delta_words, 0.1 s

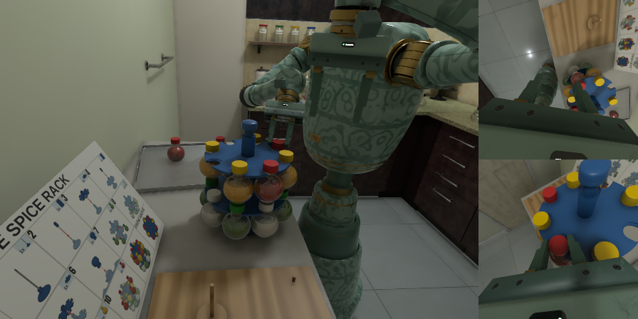R 121 275 715, -20 66 -72, -96 0 27, 35. L 168 119 461, -1 100 0, -93 -1 37, 60. Base. Camera 510, 2 42 91, 100 -4 0

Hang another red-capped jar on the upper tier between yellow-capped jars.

R right 0 tipaway 0 open 21 L right 0 B500500500
